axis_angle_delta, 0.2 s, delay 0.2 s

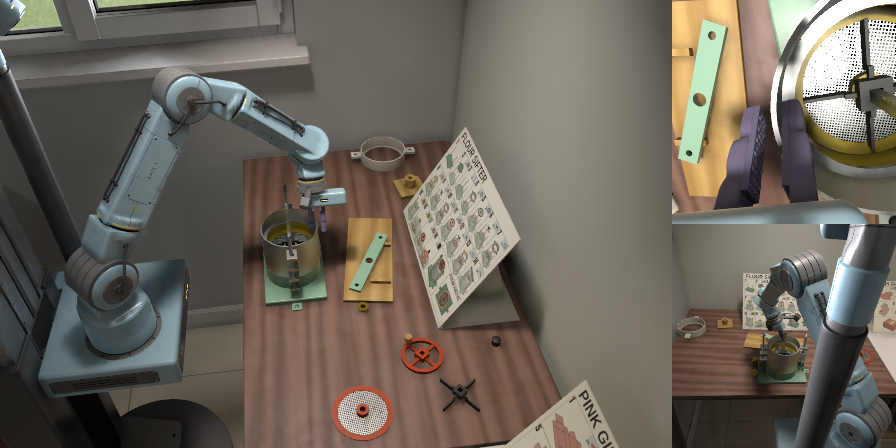R 514 166 150, 0 -42 -91, -100 1 0, 13. Camera 468 -950 1153, 6 74 -67, 99 -12 -4

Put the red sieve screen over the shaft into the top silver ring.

position: 0.0 -1.2 3.7; rotation: -0.21 0.13 -0.97 2.0; gripper: 4.0
